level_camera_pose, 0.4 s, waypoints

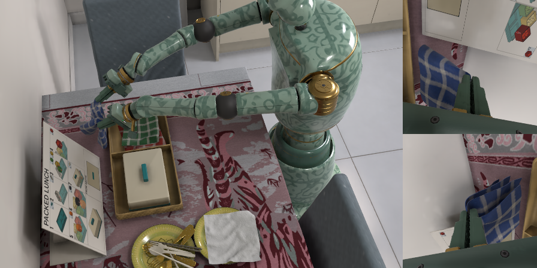R -410 1448 1298, -77 51 -39, 52 85 9, 3. L -387 1451 1173, -85 52 1, -52 -85 -10, 3. Base. Camera 1629, -1 79 61, 100 1 0
R398862574423551461552585509003 L403863543415552501448415490003 B500500500

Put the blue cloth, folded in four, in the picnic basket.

R430883581441570460572568513005 L436884550432573494428432487003
